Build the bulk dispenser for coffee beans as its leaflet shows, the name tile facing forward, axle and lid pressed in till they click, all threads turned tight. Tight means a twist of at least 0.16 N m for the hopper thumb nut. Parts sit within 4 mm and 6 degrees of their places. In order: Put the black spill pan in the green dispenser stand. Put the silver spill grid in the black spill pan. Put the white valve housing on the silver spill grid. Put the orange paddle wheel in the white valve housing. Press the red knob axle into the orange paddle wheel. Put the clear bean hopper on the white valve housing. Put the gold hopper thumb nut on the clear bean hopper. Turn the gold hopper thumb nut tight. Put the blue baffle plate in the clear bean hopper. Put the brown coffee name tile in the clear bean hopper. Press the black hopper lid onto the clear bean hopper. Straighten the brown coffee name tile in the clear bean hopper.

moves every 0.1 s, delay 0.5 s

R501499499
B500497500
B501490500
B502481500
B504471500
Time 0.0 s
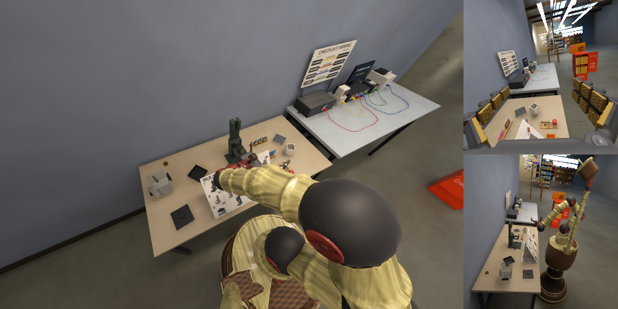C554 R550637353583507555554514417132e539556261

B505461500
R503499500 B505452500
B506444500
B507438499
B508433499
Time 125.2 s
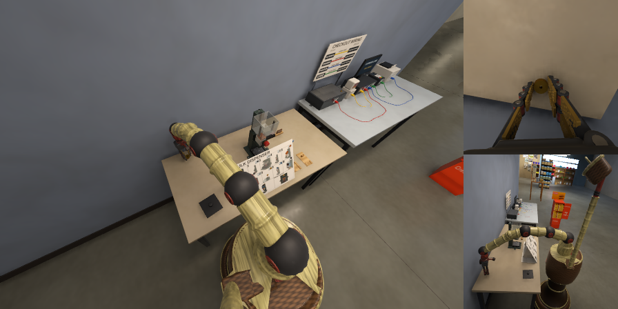C555 R418738415500600500427500432031e476618343

hold
hold
R507486500500498500500
R516473502500495500500
R527458505500489501500
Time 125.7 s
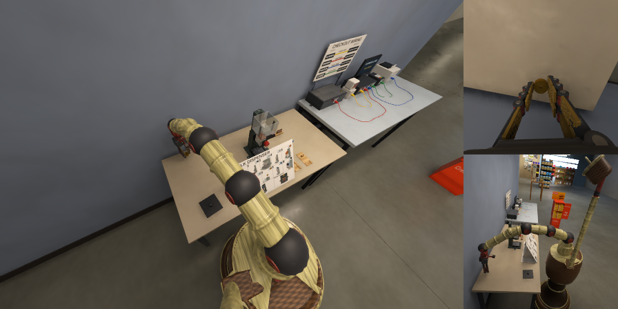C555 R418729416500600500427500432031e476611342

R536452505500484500500
R543449507500480500500
R548451508499477499500
R551453509499475499500
R552454509499475499500
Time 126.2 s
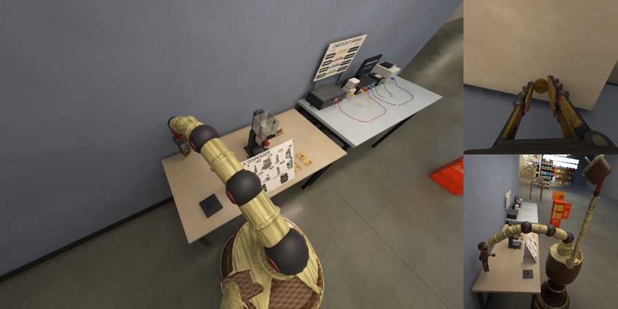C555 R421725416500600501429501429031e479606341

R552454509500475500500
R553455509500476500500
R554456509500476499500
R555457509499475499500
R555457510499475499500
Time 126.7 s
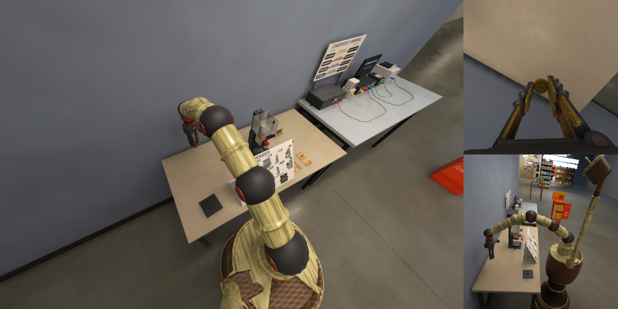C555 R441702420499600501458500409031e492584339

R556458510500475499500
R557459510500475499500
R557459510500475500500
R557459510500475500500
R558461510500475500500
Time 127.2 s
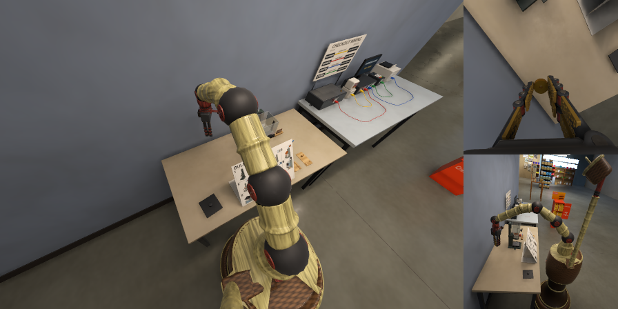C555 R467680424499600501501501400031e508568336

R558463510500476499500
R559463511500476499500
R560465511500476499500
R560470510500476500500
R555480509500480500500
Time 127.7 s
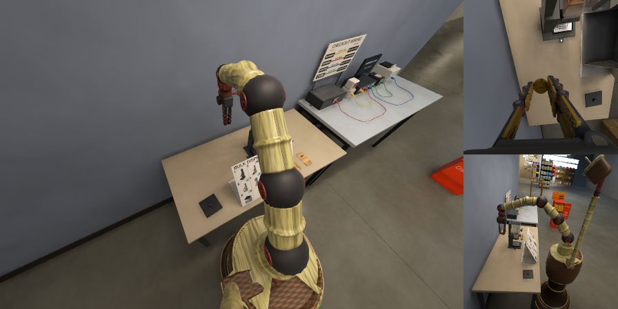C555 R495660429499600500543501410031e522558332

R547491508500486499500
R531504505500493499500
R516512502500497499500
R505509499
R501502498
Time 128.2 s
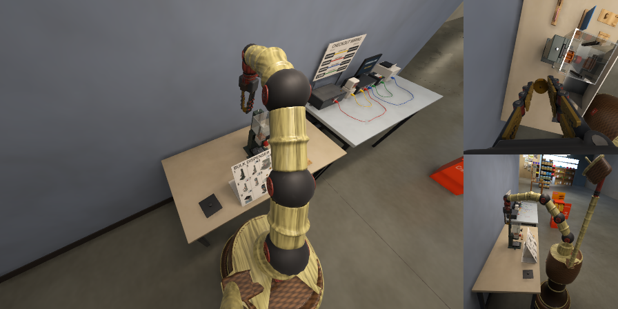C555 R525642435499600500577501436031e535555331

hold
hold
hold
hold
R498499498
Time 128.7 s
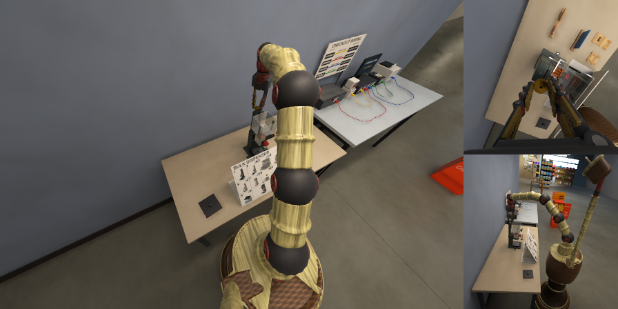C555 R539644438500600499585500447031e541558334

hold
R498498497
hold
hold
hold
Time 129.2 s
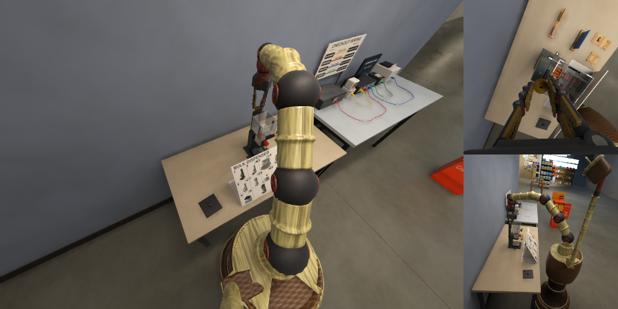C555 R539644438500600499585500447031e541557334

R500499500
R501499502
R503499503
R503499503501500500500
R503499503
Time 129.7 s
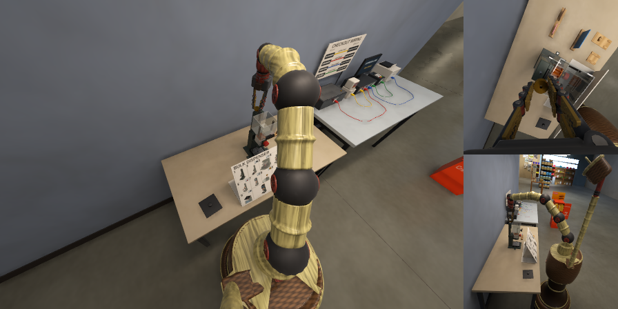C555 R539644437500600499585500447031e541557333

R503499503
R503499504
R503499504
R503499503
R503499503
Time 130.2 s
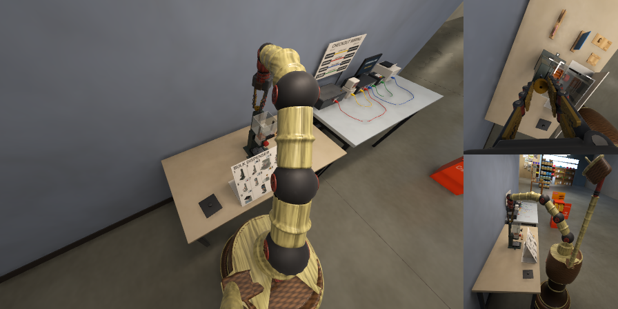C555 R540645439500600500585500447031e541558335

R502500502
R501502500
R500503499
R499503498
R499503498
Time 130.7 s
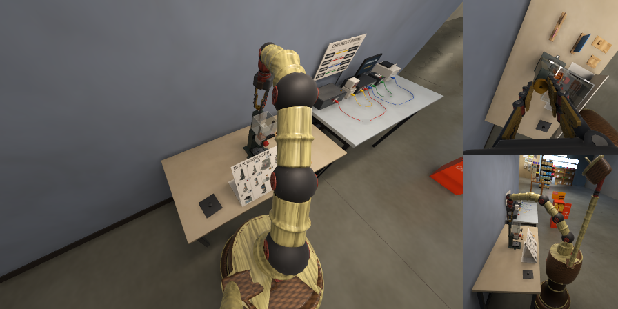C555 R541645441500600500585500447031e542560337

R499504498
R500504498
R500504499
R500503499
R499503499
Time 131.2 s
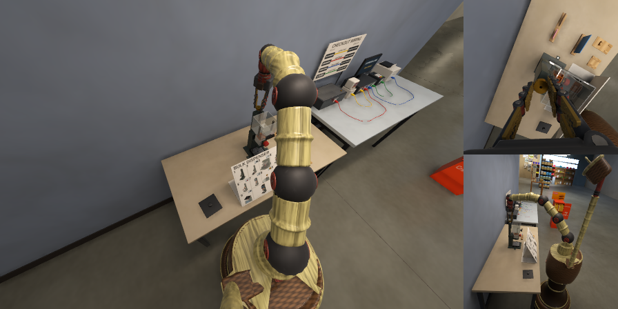C555 R542647442500600500585500447031e542562338

R499503498
R499498498
hold
hold
hold
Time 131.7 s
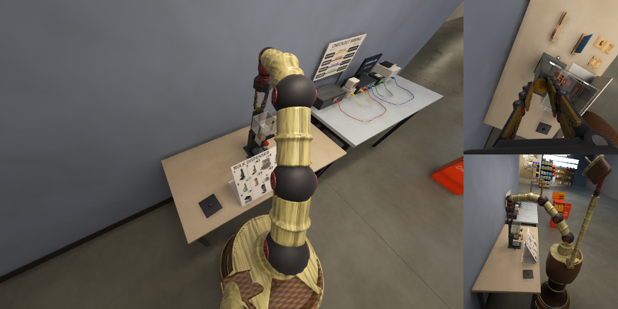C555 R542650442500600500585500447031e542562338

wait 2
R499498499501523500504
R499498499500546500500
R499498499500558500500
R499498499500559500500
R499498499500559500500
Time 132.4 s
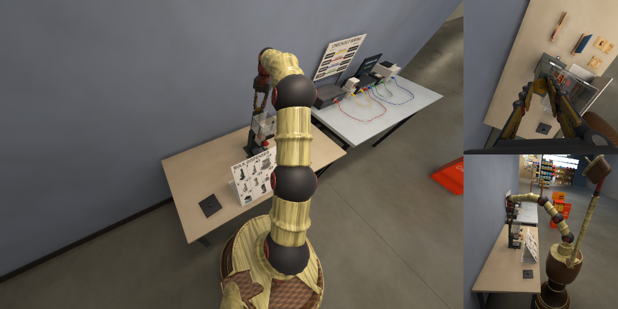C555 R542650442500600500585500447031e542562338

R499498499500559500500
R499498500500559500500
R499498500500559500500
R499498500500559500500
R499498500500559501500
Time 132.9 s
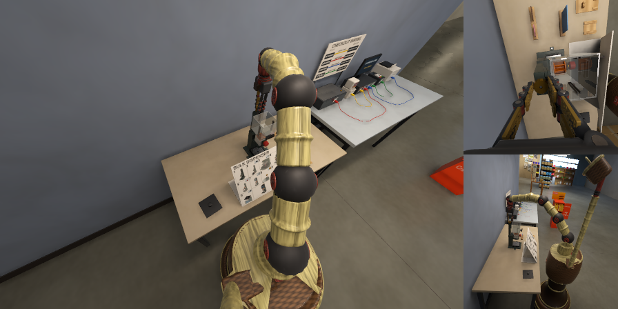C555 R542650442500600500529500404032e542562338

R499498500501559501500
R499498501501559500500
R499498501501559500500
R499498501501558500500
R499498501501559500500
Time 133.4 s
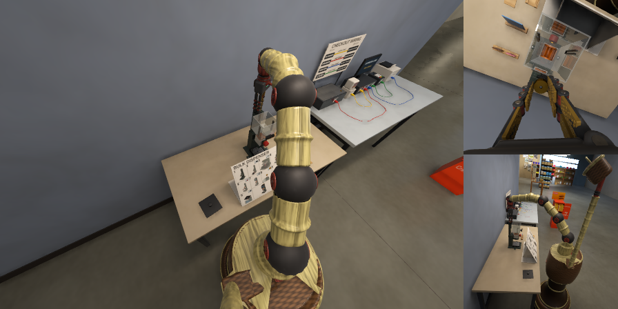C555 R542650442501600500432501427032e542562339

R500498501501559500500
R500498501501559500500
R500498501501559500500
R500498501501559500500
R500498501501559499500
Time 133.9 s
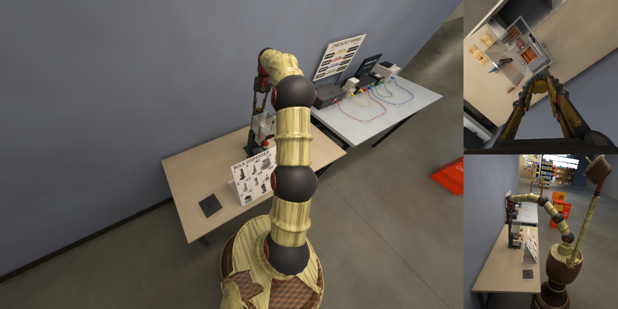C555 R542650442500600500402500522032e542563339

R500498501500559499500
R501498501500559500500
R501498500501559500500
R501498500501559500500
R501498500500558500500
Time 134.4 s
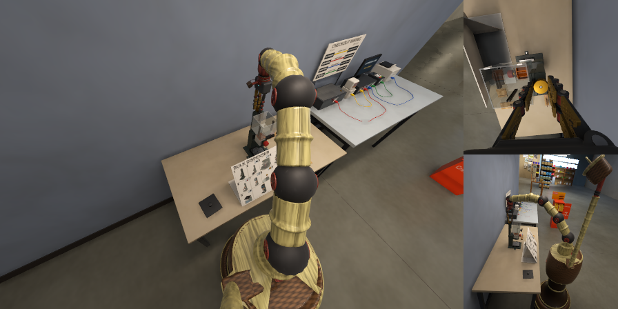C555 R542650442500600500470500595032e542563339

R501498500500555500500
R501498500501536500500
hold
hold
R500498499500500499500
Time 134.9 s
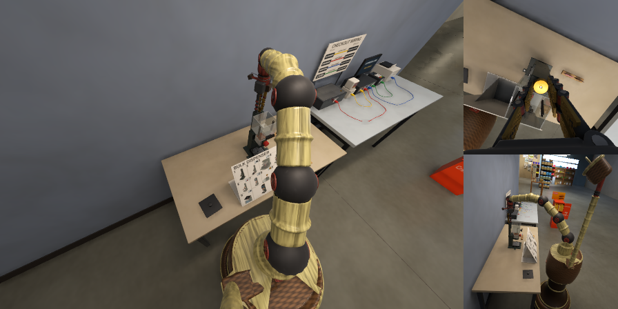C555 R542650442500600500567500574032e542563339

hold
hold
R501498499501500500510
R501498499501500500509
hold
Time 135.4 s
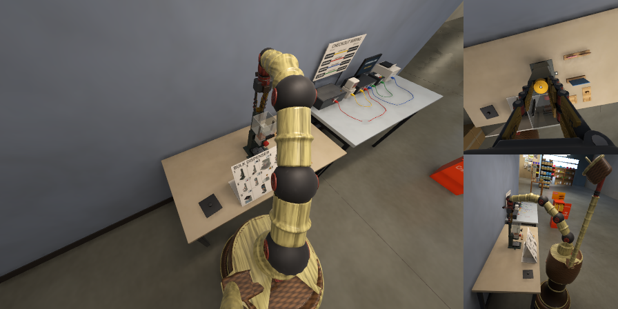C555 R542650443500600501595500531032e542563338

hold
hold
R500498499500499500500
hold
hold
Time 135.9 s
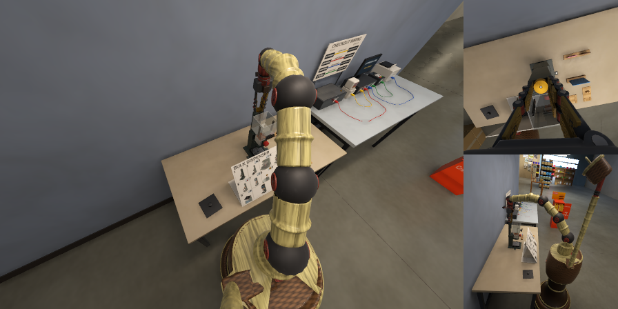C555 R542650442500600501595500530032e542562338

R499498498500496500500
R500498498500476500500
R500499498500454500500
R500499499501441500500
R499498499501439500500
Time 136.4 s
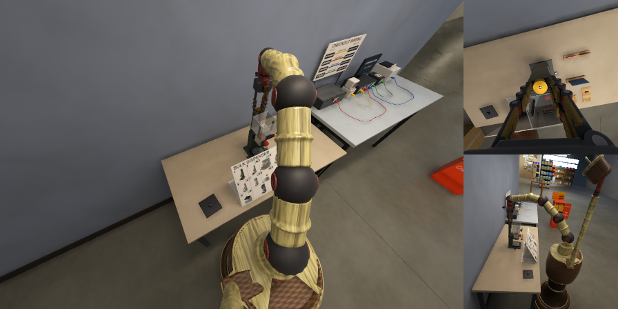C555 R542650442500600501595500531041e542563338

R499497498501439500500
R499498498500439500500
R500498498500438500500
R500498499500438500500
R500498498501439500500
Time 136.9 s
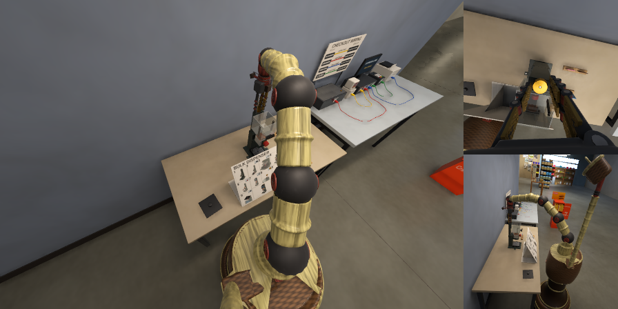C555 R542650442500600500566500575041e542563338

R500499498501439500500
R500498498501438499500
R500498499500438499500
R499498499500439500500
R499499498500439500500
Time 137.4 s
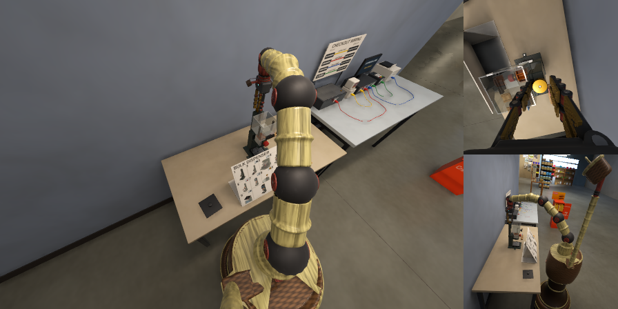C555 R542650442500600500464500593041e542563338

R500498498500439500500
R500498498500438500500
R499498499501438500500
R499499499501439500500
R499498498501439500500
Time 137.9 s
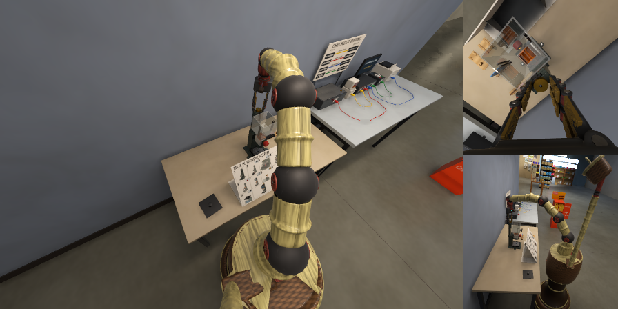C555 R542650443500600500401500512041e542563338

R500498498500439500500
R500498498500438499500
R500498499501438499500
R499498498501439500500
R499498498500439500500
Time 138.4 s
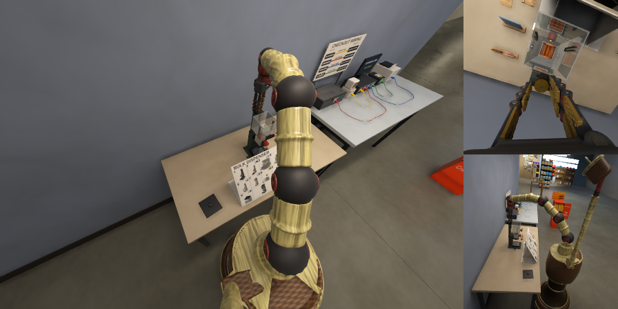C555 R542650443500600501444500417041e542563338

R499498498500439500500
R499498499500442500486
R500498499500463500500
R500498498500485500500
hold
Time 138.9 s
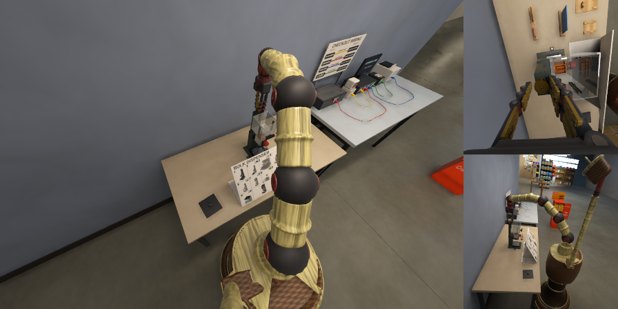C555 R542650442500600501547500412041e542563338

hold
hold
hold
R500498499501500500493
R500498499501504500504
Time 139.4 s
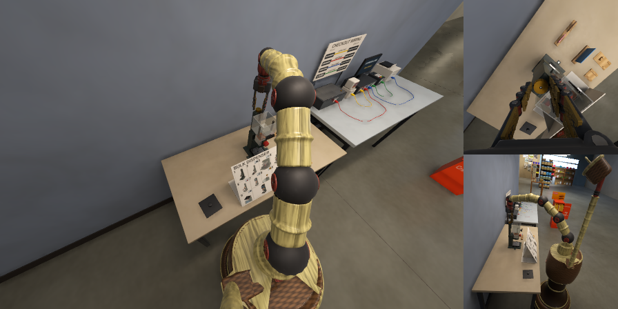C555 R542650442500600500595500469039e542563338

R500498499500524500500
R499498499500546500500
R499498499500559500500
R499498499500561500500
R499498499500562500500
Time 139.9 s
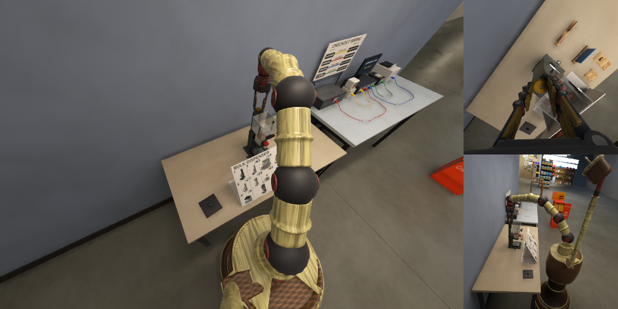C555 R542650442500600500595500469032e542563338

R499498499500562500500
R499498499500562500500
R498498500500561500500
R498498500500561500500
R498498500500561500500
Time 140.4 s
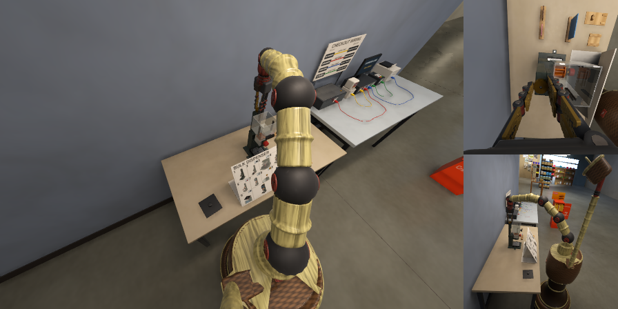C555 R542650442500600500548500412032e542563338

R499498501501562501500
R499498501501562501500
R499498501501562500500
R499498501501561500500e499501505
R499498501501561500500
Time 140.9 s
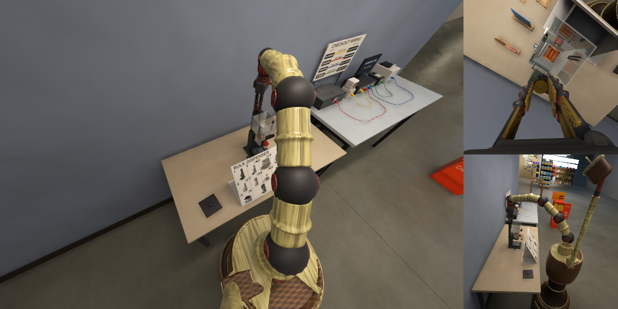C555 R542650442501600500445500416032e542563339

R500498501501562500500
R500498501501562500500
R500498501501561500500
R500498501501561500500
R500498501501562499500
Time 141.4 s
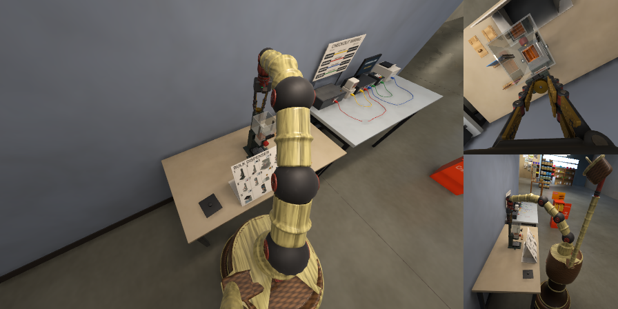C555 R542650442500600500401500510032e542564339

R501498501500562499500
R501498500500561500500
R501498500501561500500
R501498500500562500500
R501498500500562500500
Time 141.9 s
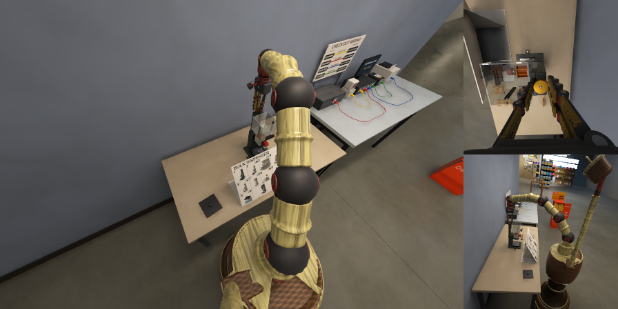C555 R542651443500600500462500593032e542564339

R501498499500558499500
R500498499500537499500
R500498499500515500500
hold
R500498499501500500500
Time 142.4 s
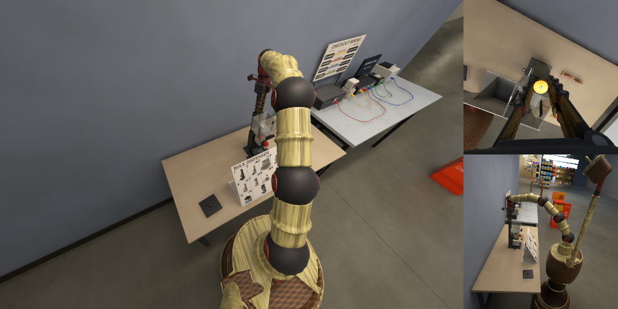C555 R542651443500600500565500576032e542564339

hold
hold
R500498499500500500510
R500498499501500500509
hold
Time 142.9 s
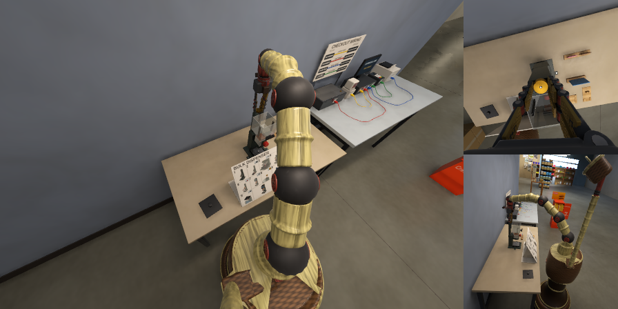C555 R542651442500600500595500531032e542564339

hold
hold
hold
R500498498500496499500
R500498498500476499500
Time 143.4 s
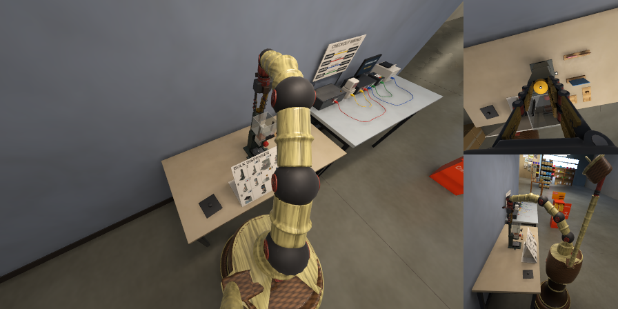C555 R542651443500600501595500530035e542564338

R499498498500453500500
R499499498500441500500
R500499499500439500500
R500498499500439500500
R499498499500438500500
R499498498500438500500
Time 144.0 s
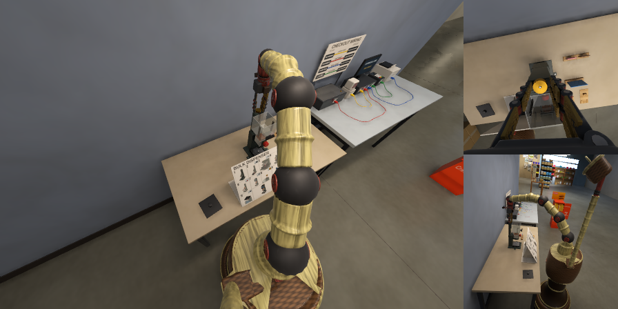C555 R542651442500600501591499542041e542563338

R499498498500439500500
R500498498501439500500
R500498498501439500500
R500498498500439500500
R500498498500439500500
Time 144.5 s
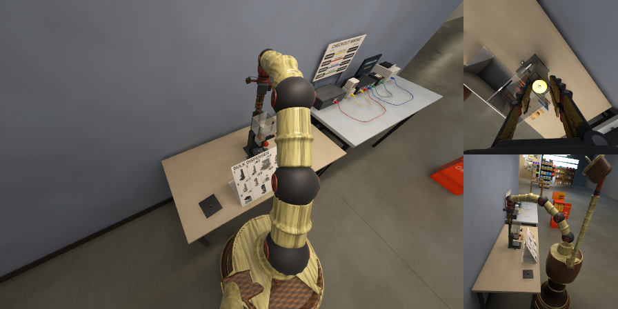C555 R542651442500600500507500600041e542564338

R499499499500438500500
R500498499500438500500
R500498498501439500500
R500498498501439500500
R499498498501439500500
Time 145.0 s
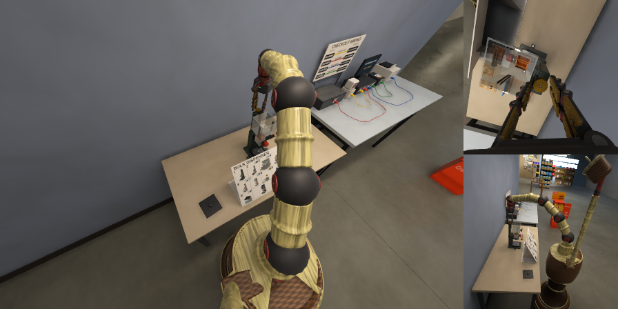C555 R542651442500600501415500553041e542563338

R499498499500438499500
R499498499500438499500
R499498499500439500500
R500498498501439500500
R500498498501439500500
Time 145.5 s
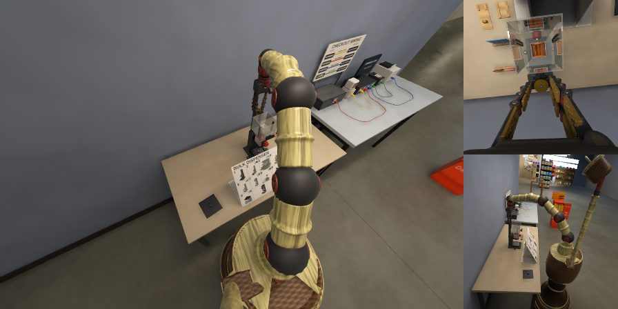C555 R542651442500600501414500449041e542563338

R500498498501439500500
R499498498500439500500
R499499499500438500500
R499499499500442500486
R500498498500463500500
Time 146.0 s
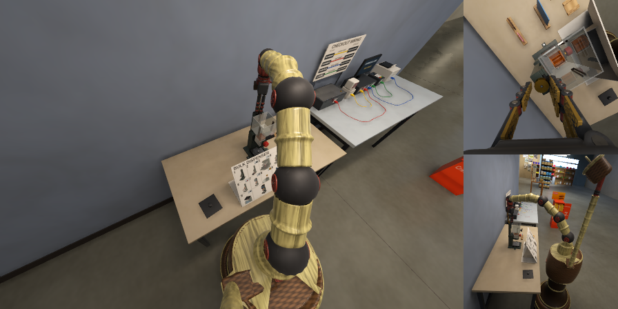C555 R542651442500600500505500400041e542564338

R500497498500485500500
hold
hold
hold
hold
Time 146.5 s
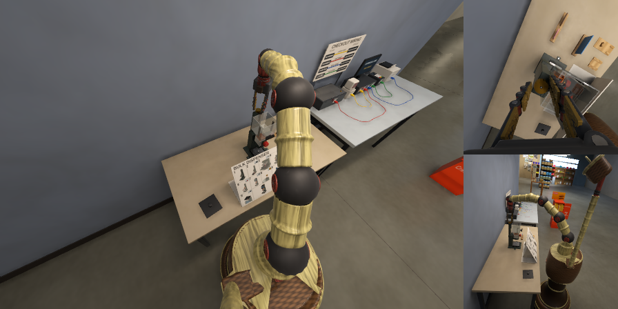C555 R542651443500600500590500457041e542564338

R499499498501501500493
R499499498501504500504
R499499499500524500500
R499499499499546500500
R499499499500559500500
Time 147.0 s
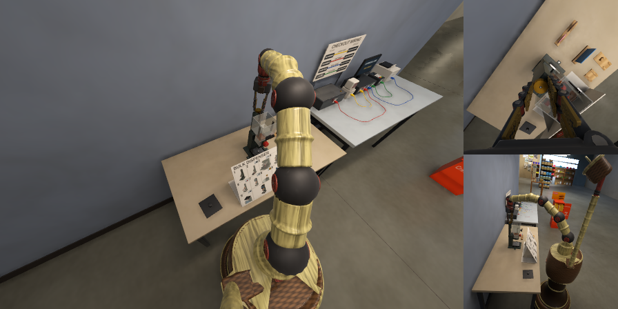C555 R542651442500600500595500469032e542564338

R499499499500562500500
R499499499500562500500
R498499499500562500500
R498499500500562500500
R498499500500562500500
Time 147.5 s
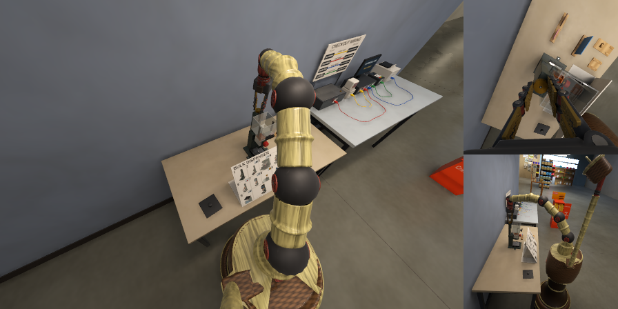C555 R542651443500600500581500441032e542564338

R498499500500562500500
R498499501501562500500
R499499501501562501500
R499499501501562501500
R499499501501562500500
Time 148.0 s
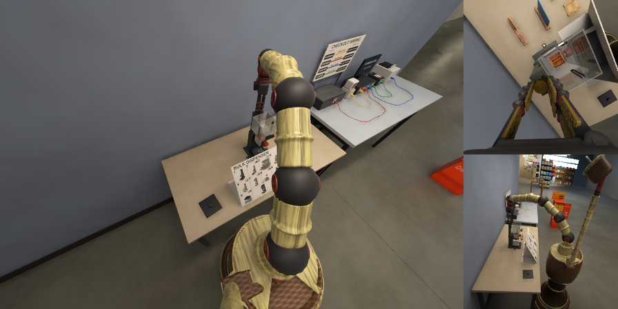C555 R542651443501600500485500401032e542564339

R499499501501561500500
R499499501501561500500
R500499501501562500500
R500499501501562500500
R500499501501562500500
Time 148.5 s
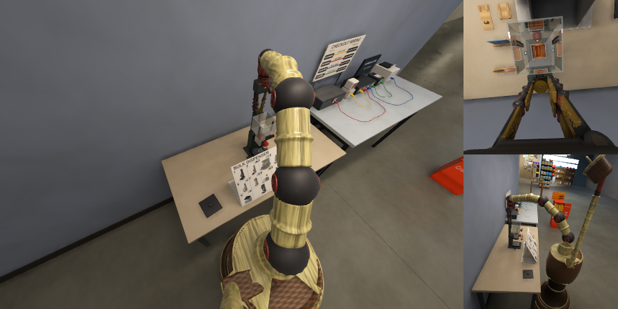C555 R542651443500600500405500468032e542564339

R501499501501562499500
R501499501500562499500
R501499501500562500500
R501499500501562500500
R501498500501562500500
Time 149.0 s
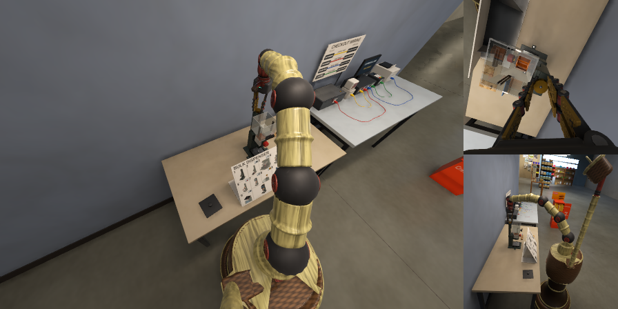C555 R542651443500600500427500568032e542564339

R501498500500562500500
R501498499500562499500
R501498499500558499500
R501498499500537500500
R500498499501515500500
